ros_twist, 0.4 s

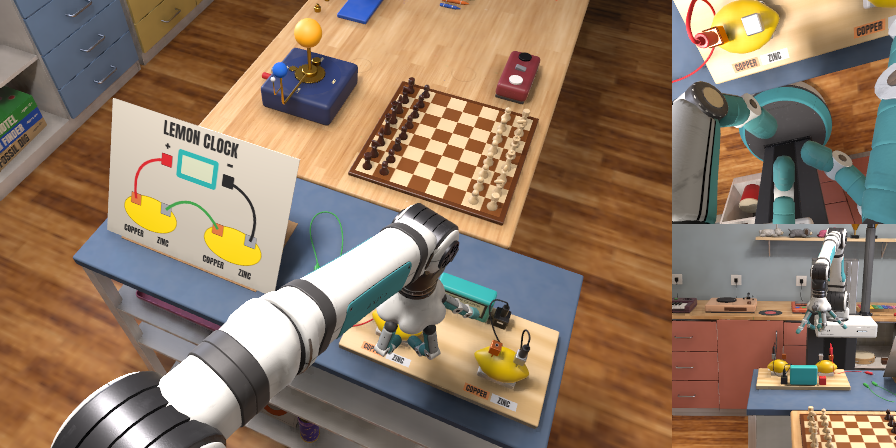R 542 -135 195, 0 0 -100, -93 -36 0, 28, tips 0 -22 133, 110 -35 132, 13 18 133, -13 18 133, -113 -37 129. Base. Camera 125 -211 1008, 55 26 -79, 42 -91 0

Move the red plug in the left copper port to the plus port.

twist: {linear: {x: 0.001, y: 0.003, z: 0.000}, angular: {x: 0.00, y: 0.00, z: 0.00}}
gripper: {position: 0.028}
thumb: {thumb_x: 0.000, thumb_y: 0.000, thumb_z: 0.000}
index: {index_x: 0.000, index_y: 0.000, index_z: 0.000}
middle: {middle_x: 0.000, middle_y: 0.000, middle_z: 0.000}
ring: {ring_x: 0.000, ring_y: 0.000, ring_z: 0.000}
little: {little_x: 0.000, little_y: 0.000, little_z: 0.000}
cmd_vel: {linear: {x: 0.179, y: 0.110}, angular: {z: 0.005}}
